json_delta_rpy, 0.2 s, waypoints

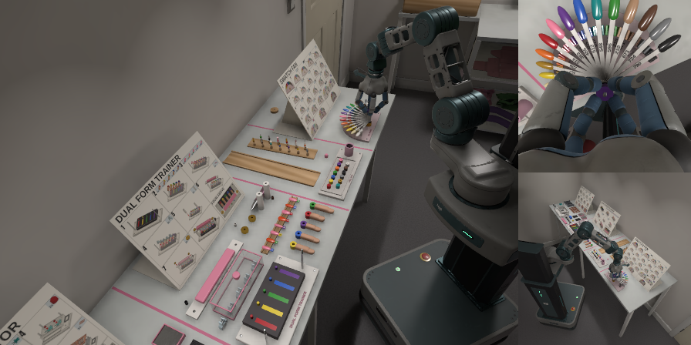R 28 -574 870, 0 1 -100, -85 53 0, 21, tips 0 -19 157, 20 0 157, 0 21 157, -20 0 157. Base. Camera 851 454 1721, -20 -71 -68, -93 36 -10

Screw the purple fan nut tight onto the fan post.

{"arm": {"position": {"x": -1.6, "y": -0.4, "z": 0.7}, "rotation": {"roll": -0.3, "pitch": 0.1, "yaw": -26.7}, "grip": 0.04, "thumb": {"thumb_x": 0.0, "thumb_y": 7.8, "thumb_z": -3.8}, "index": {"index_x": -11.8, "index_y": 0.0, "index_z": -5.6}, "middle": {"middle_x": 0.0, "middle_y": -12.5, "middle_z": -6.0}, "ring": {"ring_x": 11.4, "ring_y": 0.0, "ring_z": -5.5}}, "base": {"forward": -0.6, "left": 0.0, "turn_left": 0.0}}
